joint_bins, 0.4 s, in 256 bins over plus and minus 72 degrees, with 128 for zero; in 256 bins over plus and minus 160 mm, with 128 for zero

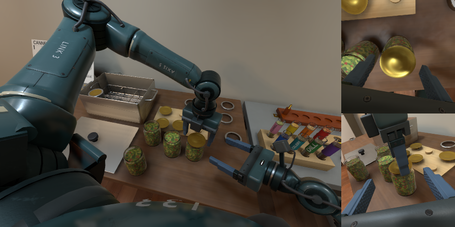R joints 66 44 -96 116 -76 4 -41, 389 47 136, 18 95 -26, 98 -19 -1, 88. L joints 112 34 -123 113 -81 65 73, 410 139 117, 1 0 -100, 2 -100 0, 80. Torso joints 406. Base. Head 33 43. Camera 99 46 519, 61 40 -68, 55 -83 0

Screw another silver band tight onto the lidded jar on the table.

129 128 128 128 128 128 128 203 126 110 133 98 142 133 146 197 127 128 128 128 128 128
